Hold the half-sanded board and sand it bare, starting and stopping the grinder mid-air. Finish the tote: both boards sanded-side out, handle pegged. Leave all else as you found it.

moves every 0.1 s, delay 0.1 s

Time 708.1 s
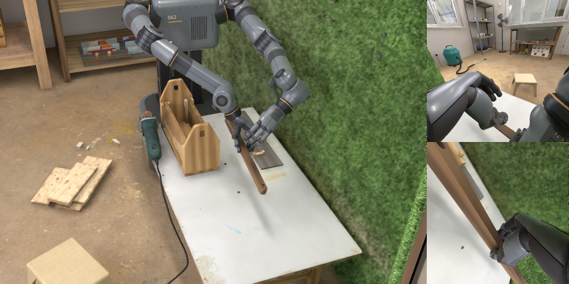C536 R538809656495588453594520527014t517532623i525562625m506562624r486543556e450721710 L545778641447583516538507592036t517480624i526427625m506427625r485426621e564740742

R474495464499496495500
R472496465499496494500
R472496466500496494500
R471496465500495494500
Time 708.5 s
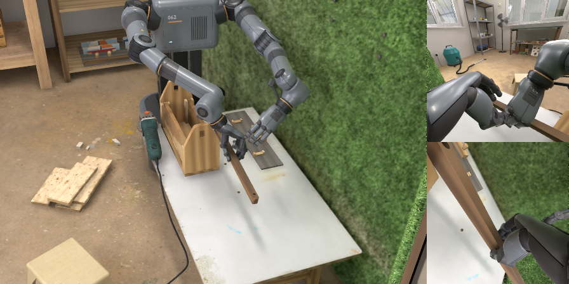C536 R527807640504588453594513532013t517532623i525562625m506562624r486543556e442730708 L544778641447583516538507592036t517480624i526427625m506427625r485426621e564740742

R471496465500495494500
R477498474500496495500
R489500489t502533485i498477491
hold
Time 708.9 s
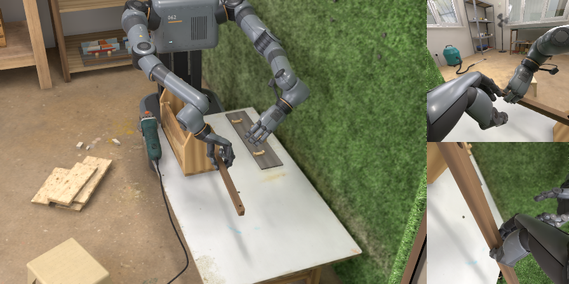C536 R517806628514588454592505538013t518532623i525563625m506561624r486543556e443738710 L544778641447583516538507592036t517480624i526427625m506427625r485426621e564740742

hold
hold
hold
hold
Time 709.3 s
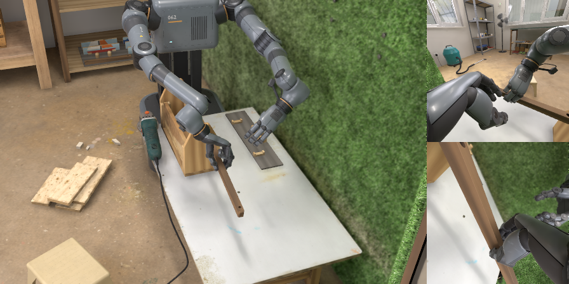C536 R517806628514588454592505538013t518532623i525562625m506561624r486543556e444738710 L544778641447583516538507592036t517480624i526427625m506427625r485426621e564740742

hold
R501498500
hold
hold
